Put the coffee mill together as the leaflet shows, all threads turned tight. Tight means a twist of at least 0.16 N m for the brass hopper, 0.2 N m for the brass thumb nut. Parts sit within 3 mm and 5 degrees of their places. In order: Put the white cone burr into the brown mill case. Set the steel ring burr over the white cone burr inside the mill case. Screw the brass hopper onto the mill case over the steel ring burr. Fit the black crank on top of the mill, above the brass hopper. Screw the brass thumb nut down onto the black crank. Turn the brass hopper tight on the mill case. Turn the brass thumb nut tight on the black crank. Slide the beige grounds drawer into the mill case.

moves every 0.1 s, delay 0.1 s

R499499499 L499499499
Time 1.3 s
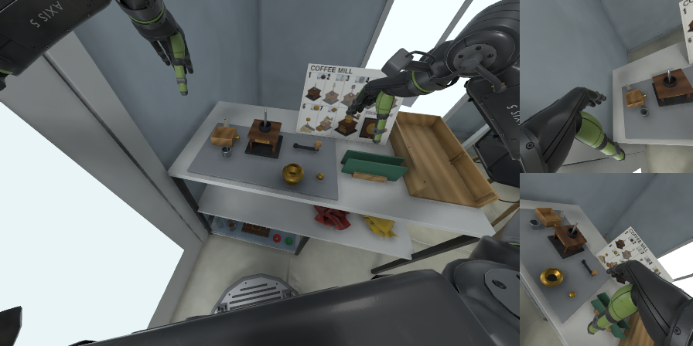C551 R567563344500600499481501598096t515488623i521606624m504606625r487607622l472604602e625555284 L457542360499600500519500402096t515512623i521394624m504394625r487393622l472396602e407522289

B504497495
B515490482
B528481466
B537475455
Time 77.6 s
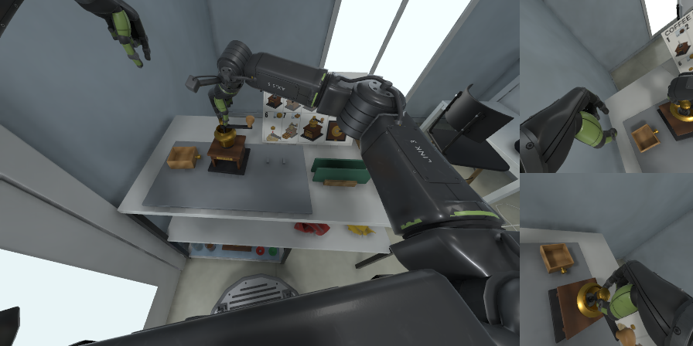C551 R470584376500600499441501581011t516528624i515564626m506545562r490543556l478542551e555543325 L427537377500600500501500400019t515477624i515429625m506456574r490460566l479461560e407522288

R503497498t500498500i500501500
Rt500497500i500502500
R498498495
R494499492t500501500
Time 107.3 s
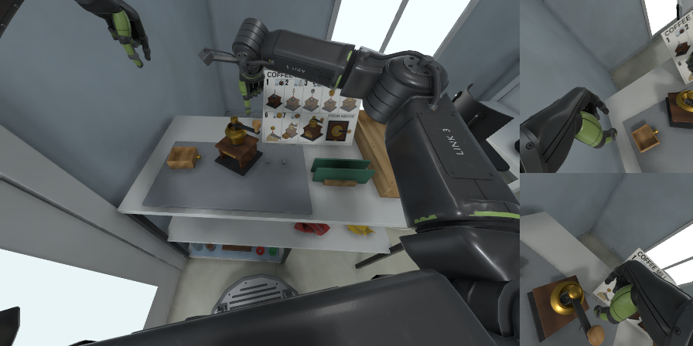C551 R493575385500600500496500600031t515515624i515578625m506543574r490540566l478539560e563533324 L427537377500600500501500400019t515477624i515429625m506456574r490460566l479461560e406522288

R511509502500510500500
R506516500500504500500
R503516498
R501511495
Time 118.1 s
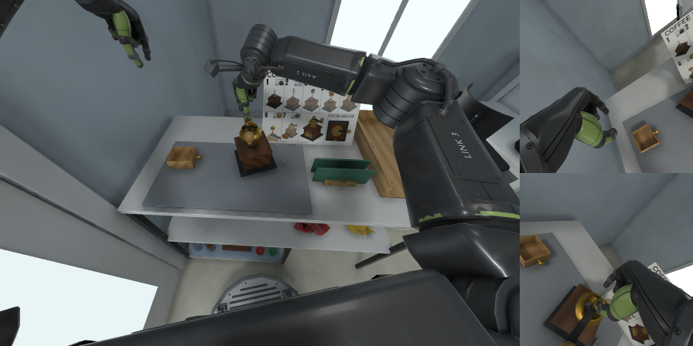C551 R488576378500600500459500591019t515523624i515570625m506543574r490540566l479538560e569535324 L427537377500600500501500400019t515477624i515429625m506456574r490460566l479461560e406522288

R494499503501489500500
hold
hold
hold
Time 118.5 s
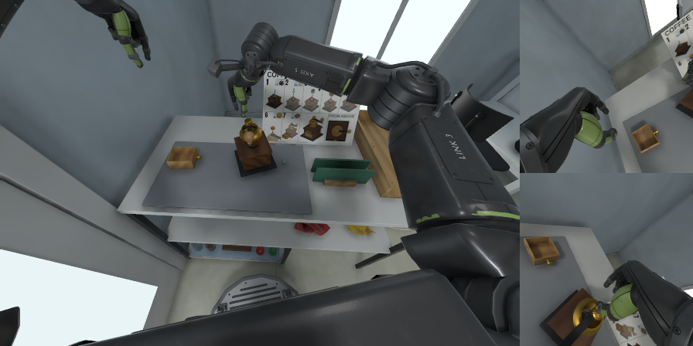C551 R485576379500600501447500585019t515523624i515570625m506543574r490540566l479539560e567537324 L427537377500600500501500400019t515477624i515429625m506456574r490460566l479461560e406522288

R499503501500497500500
R497507502500494500500
R497512501500494500500
R498516500
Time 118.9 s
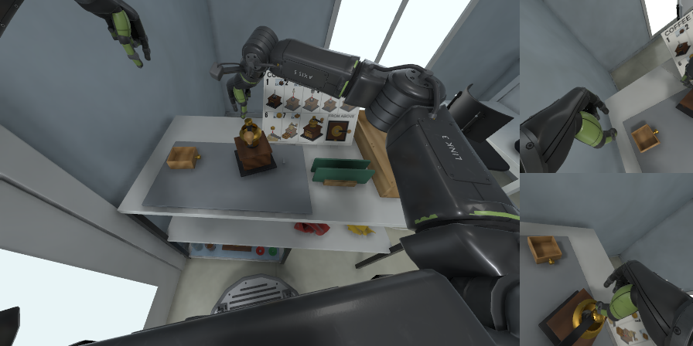C551 R484578380500600501442500582018t515523624i515570625m506543574r490540566l479539560e567538324 L427537377500600500501500400019t515477624i515429625m506456574r490460566l479461560e406522288

R500517499
R501515499
R502509499
Rt498498500
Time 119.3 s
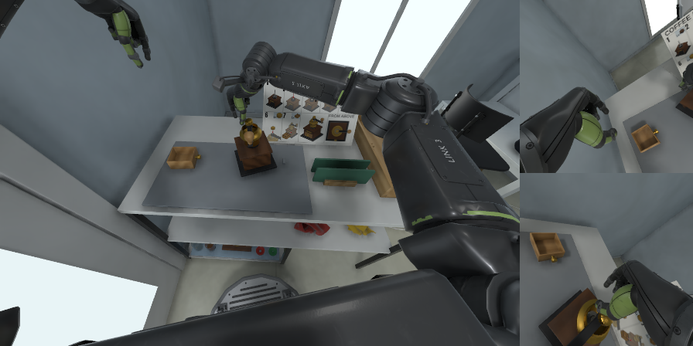C551 R484585380500600500441500581017t517525624i515570625m506543574r490540566l479539560e567542325 L427537377500600500501500400019t515477624i515429625m506456574r490460566l479461560e407522288

Rt497497500
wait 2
Rt497497500
R501495499t497492500i500504500
R501486498t497491500
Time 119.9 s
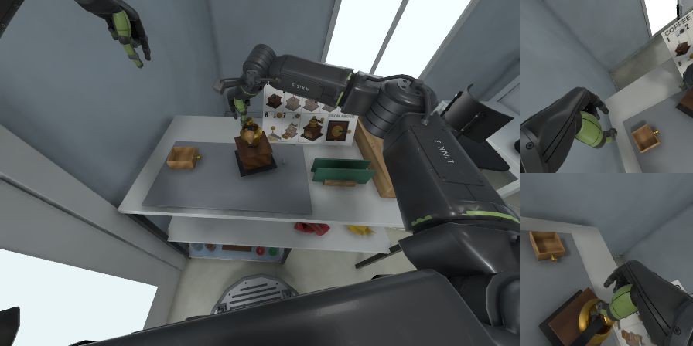C551 R484586380500600500441500581017t516524624i515570625m506543574r490540566l479539560e567542325 L427537377500600500501500400019t515477624i515429625m506456574r490460566l479461560e407522288

R500477498500501500500t498492500
R500474497500504500500t498495500
R501479497500508500500t500489500i500511500
R503489497501513500500t501493500
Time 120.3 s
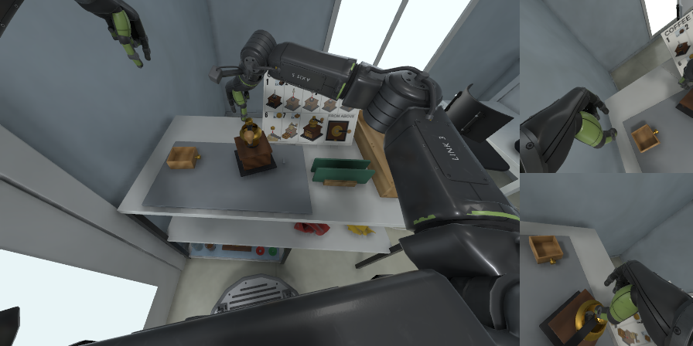C551 R484577380500600500445500584029t513515624i515574625m506543574r490540566l479539560e565537324 L427537377500600500501500400019t515477624i515429625m506456574r490460566l479461560e406522288

R504496497501517499500t502496500i500508500
R504499497500519499500
R504499497501519499500
R504499497501518499500
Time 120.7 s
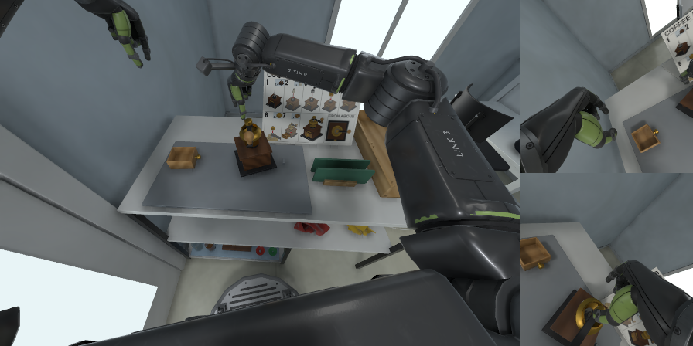C551 R485576379501600501465500594040t515509624i515584625m506543574r490540566l479539560e564534324 L427537377500600500501500400019t515477624i515429625m506456574r490460566l479461560e406522288

R504499497500518499500
R504498497500519499500
R504498497501519499500
R505499498501518499500
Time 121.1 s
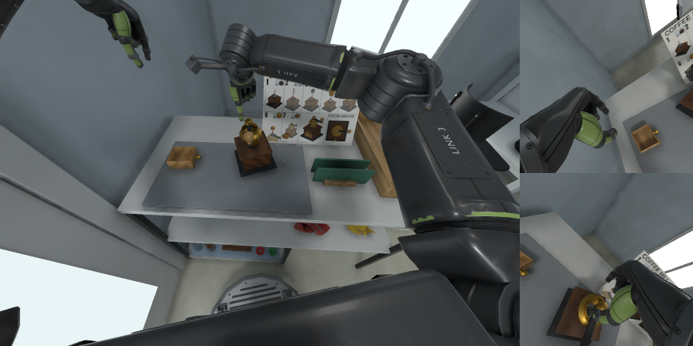C551 R487575378503600501492499600040t515509624i515584625m506543574r490540566l479539560e559532324 L427537377500600500501500400019t515477624i515429625m506456574r490460566l479461560e406522288

R505499498501518499500
R504499497501519499500
R505499497501519499500
R505499497500518499500
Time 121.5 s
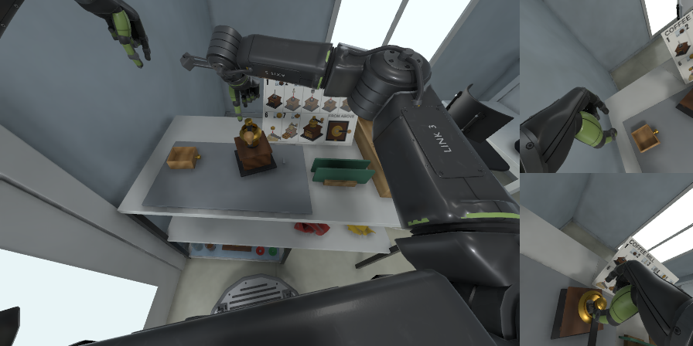C551 R488575378505600502524497597040t515509624i515584625m506543574r490540566l479539560e552530323 L427537377500600500501500400019t515477624i515429625m506456574r490460566l479461560e407522288

R505499497500518499500
R504499497501519499500
R504499497501518499500
R504499498500516499500
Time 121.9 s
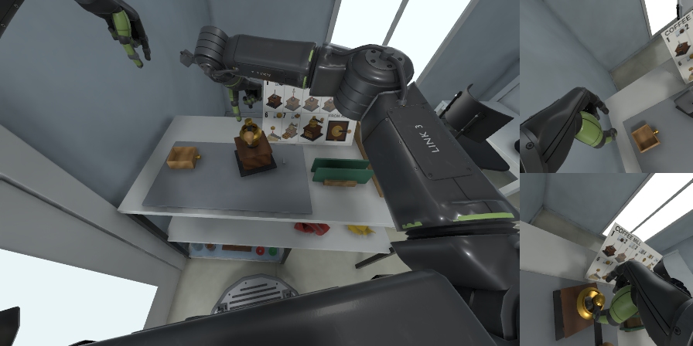C551 R490575377506600501547496588040t515509624i515584625m506543574r490540566l479539560e546530323 L427537377500600500501500400019t515477624i515429625m506456574r490460566l479461560e407522288

R504499498500513499500
R503499498500509500500
R503499498500505500500
R502499499
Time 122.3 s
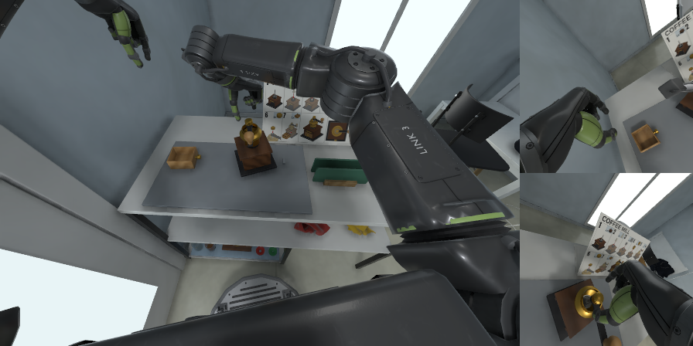C551 R491575376508600500563495577040t515509624i515584625m506543574r490540566l479539560e541530322 L427537377500600500501500400019t515477624i515429625m506456574r490460566l479461560e407522288

hold
hold
hold
Rt500499500i500503500m500500503
Rt500492501i502510501m499501519r500497509l501499503
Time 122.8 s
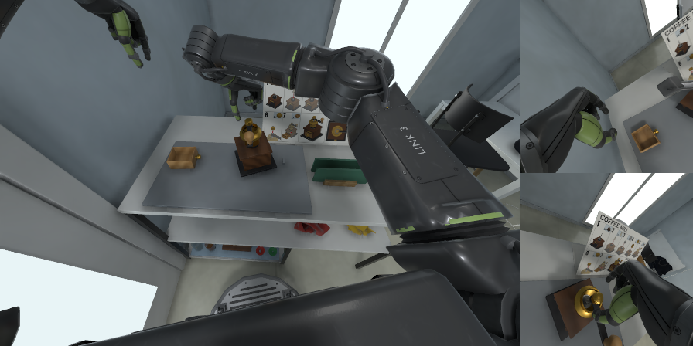C551 R491575376508600500564495576041t515508624i515585625m506543575r490540566l479539560e541530322 L427537377500600500501500400019t515477624i515429625m506456574r490460566l479461560e407522288

Rt500485500i504515500m498521540r498510538l501499522
Rt500482499i505514499m498554545r497538553l497520545
Rt500487498i504511498m499553529r497563541l491554541
Rm500536509r499552517l492563518
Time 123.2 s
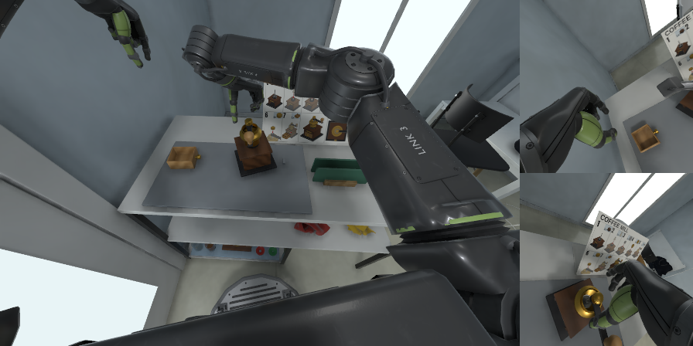C551 R491575376508600500564495576083t515492624i519601625m504578623r487561616l478547598e541530322 L427537377500600500501500400019t515477624i515429625m506456574r490460566l479461560e407522288

Rm500518500r501530501l497540499
Rr501513498l500517493
Rt500504501i500496501m500501499r500502499l501504498
R502507499501500500500t500507502i500497501m500496500
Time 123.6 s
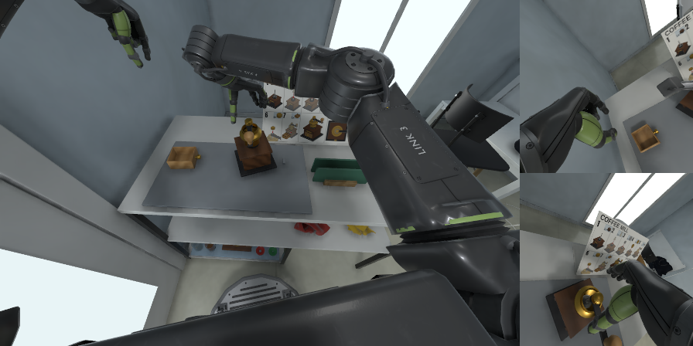C551 R491575376508600500564495576096t515488623i521606624m504605625r488605622l472601604e541530322 L427537377500600500501500400019t515477624i515429625m506456574r490460566l479461560e407522288

R502516499t500503501i500498501m500498500
R503525499501500500500
R503529498502501499500
R503526498
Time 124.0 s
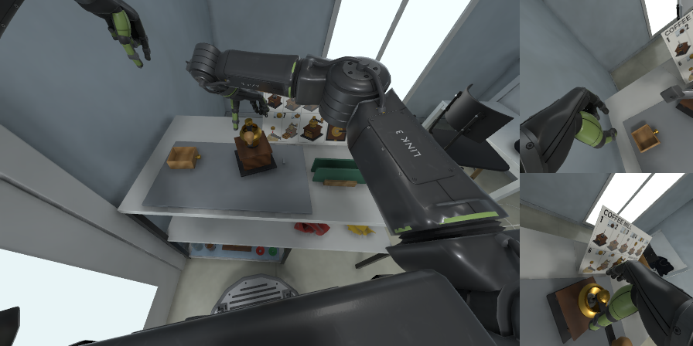C551 R492584376508600501564494576096t515492624i521602626m504602625r487603622l472602603e542534323 L427537377500600500501500400019t515477624i515429625m506456574r490460566l479461560e407522288

R502520498t500501500i501500500m500499500r500499500l500499501
R503516499t500504501i500501500
R503514500t500501500i500501500
R502512500t500499500
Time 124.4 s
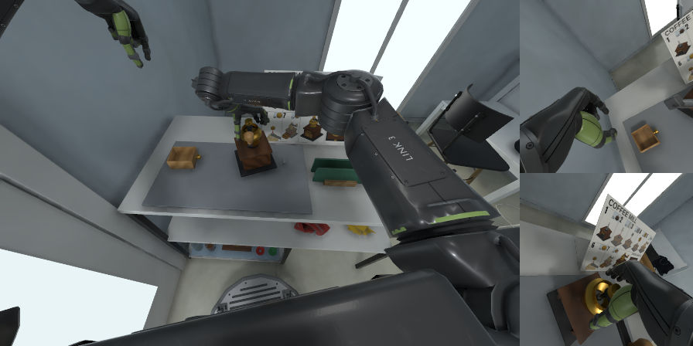C551 R493593376509600502565492576093t515494625i521601626m504602625r487602622l472601604e542539324 L427537377500600500501500400019t515477624i515429625m506456574r490460566l479461560e407522288

R502511499
R502506499
R501501499
R501499499
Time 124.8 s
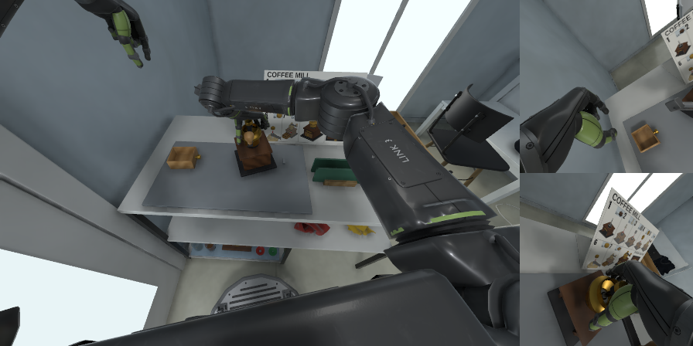C551 R493597376509600502565493576094t515492624i521601626m504602625r487602622l472601604e542541324 L427537377500600500501500400019t515477624i515429625m506456574r490460566l479461560e407522288

Rt500510500i500493500m500489500r500490500l500494503
Rt500511500i500492500m500488500r500489500l500493503
Rt500510500i500491499m500488500r500489500l500492504
Rt500505500i500492499m500490500r500489500l500492503
Rt500497500i500490500m500501500r500496500l500491502
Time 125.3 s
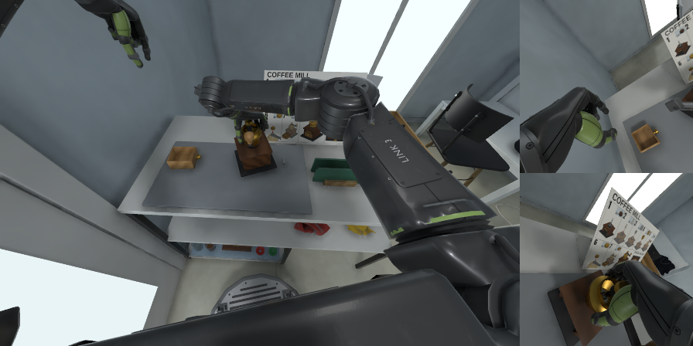C551 R493597376509600502565493576075t515501625i521592626m504591625r487591622l472594607e542541324 L427537377500600500501500400019t515477624i515429625m506456574r490460566l479461560e407522288

Rt500514501i500497501m500498500l500497501
Rt501532498i500491501m500494499
Rt503545493i499483500m500489499
Rt502541493i499480499m500487498
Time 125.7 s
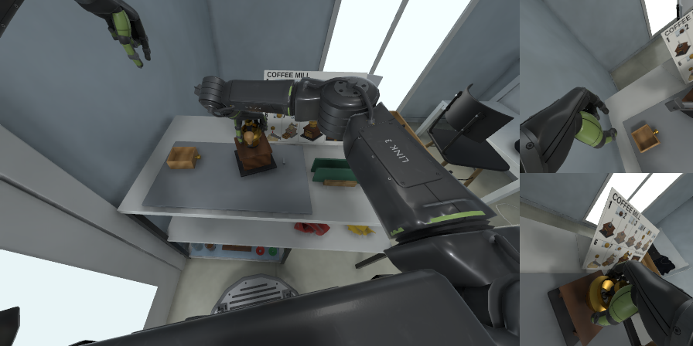C551 R493597376509600502565493576071t516505625i521590626m504591625r487587622l472588609e542541324 L427537377500600500501500400019t515477624i515429625m506456574r490460566l479461560e407522288

Ri499478499m501485498r500494500
Rt501538493
hold
Rr501494499
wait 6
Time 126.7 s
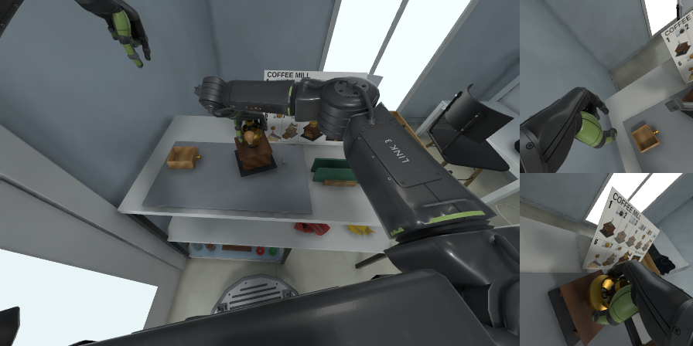C551 R493597376508600502565493576070t516505625i521590626m504590625r487586621l472588609e543541324 L427537377500600500501500400019t515477624i515429625m506456574r490460566l479461560e407522288

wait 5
R501495499
R502492499501500501500
R502489499501500502500
R501485499500500502500t500540493i499480499r501496500
R501482498500500503500t502541493m500488499r500496500
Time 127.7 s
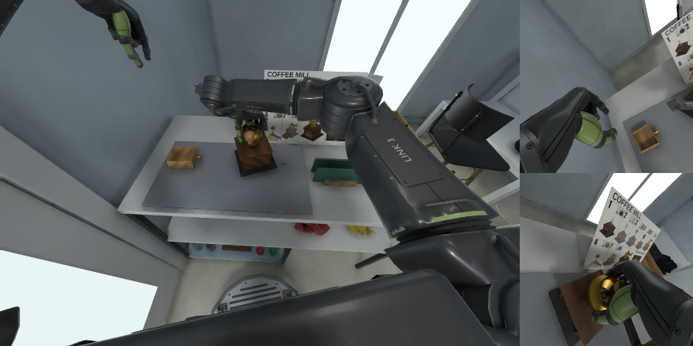C551 R493597376507600502565494576070t516505625i522590626m504590625r487586621l472588609e544541323 L427537376500600499501499400019t515477624i515429625m506456574r490460566l479461560e407522287

R500479498501500504500
R500477498501500504500
R499477498501500503500
R500473498
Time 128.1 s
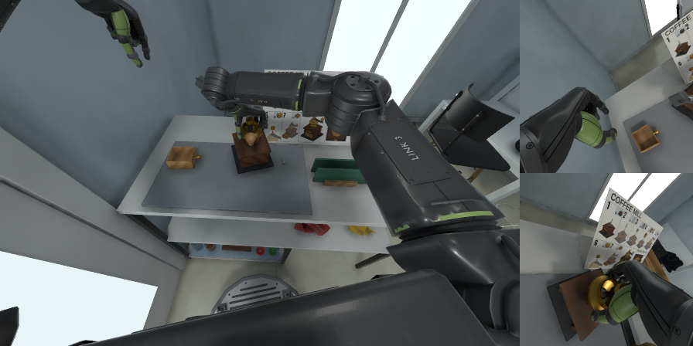C551 R493593375501600501565499576071t517505625i522590626m503592626r487586622l472588609e546539323 L427537376500600499501499400019t515477624i515429625m506456574r490460566l479461560e406522286

hold
Rt501538491i499478498m501485498r501495500l501499500
R502512498t496477502i500508500m500502501r500501500l500496500
Rt495469502i500512500m500504501r500501500l500497500
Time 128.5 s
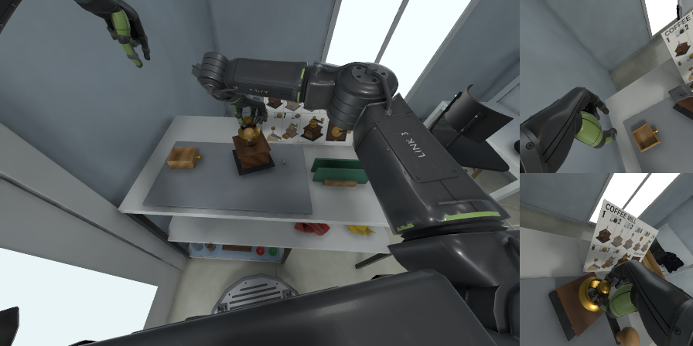C551 R492586376500600503565498576024t518536621i521571625m504577624r488581622l473587609e547536324 L427536376500600500501500400019t515477624i515429625m506456574r490460566l479461560e407522288

Rt496467501
Rt499489500
R503506498t501502501i501508501
R501499499500500500500t501507501i501509501
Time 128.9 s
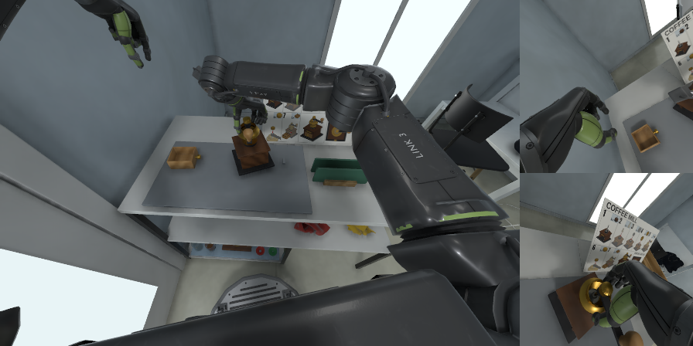C551 R492588377500600503565498576061t514504624i521578625m504582625r488582621l472585609e546537324 L427537377500600500501500400019t515477624i515429625m506456574r490460566l479461560e407522288

hold
Rt500503500i500501500
Ri500497500
hold
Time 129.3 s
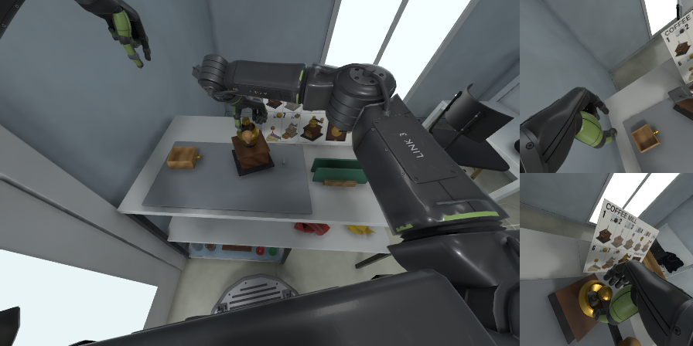C551 R492587377500600503565498576058t515511625i521585626m504582625r488582621l472585609e546536324 L427537377500600500501500400019t515477624i515429625m506456574r490460566l479461560e407522288

Rt500491500i500508500m500510500r500510500l501506499
R501500499t500482500i500515500m500518500r500518500l500513496
R500500500500500499500i500514500r500516500
R499501500499500498500i500508499l500508497
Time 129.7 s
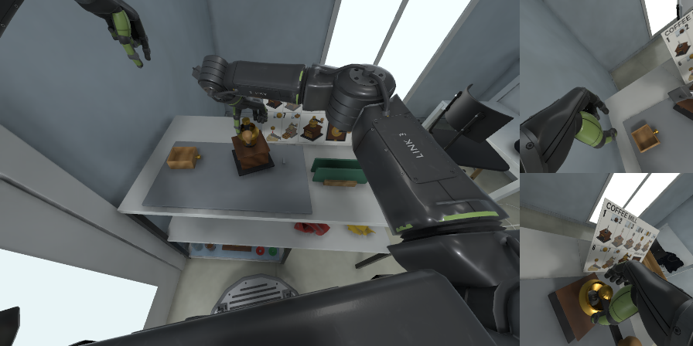C551 R492588377500600503565498576083t515498625i521595626m504595626r487596622l472594607e546536324 L427537377500600500501500400019t515477624i515429625m506456574r490460566l479461560e407522288

R498501500499500497500
R498501501499500497500l500502499
R498501501499500497500
R498501500
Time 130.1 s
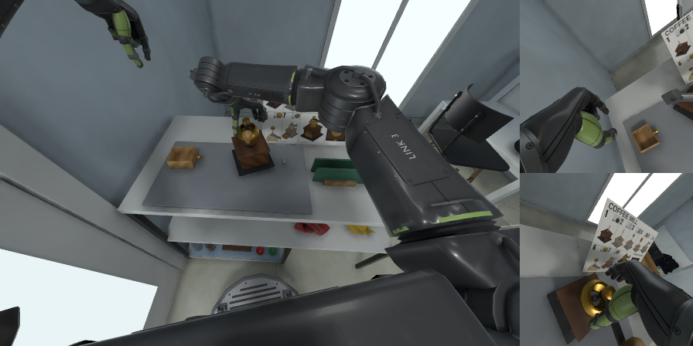C551 R490589377505600501565496576092t515493625i522600625m504600625r487601622l472600605e541537323 L427537377500600500501500400019t515477624i515429625m506456574r490460566l479461560e407522288

R499503500500500498500
R501507500 L502499499
R502511500
R502512500
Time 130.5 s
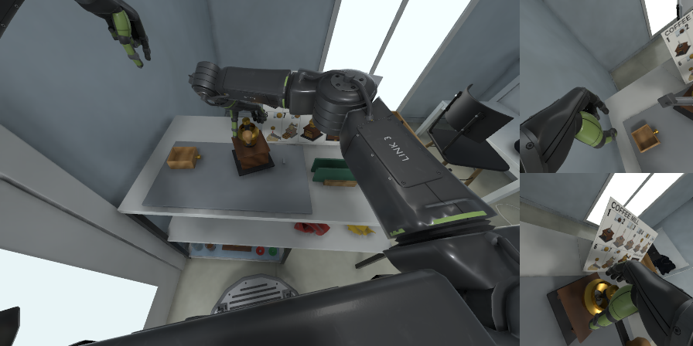C551 R490591378507600501565495576092t515493625i522600625m504600625r487601622l472600605e539538323 L427537377500600500501500400019t515477624i515429625m506456574r490460566l479461560e407522288

R502512499
R502511499
R502509499
R502505499
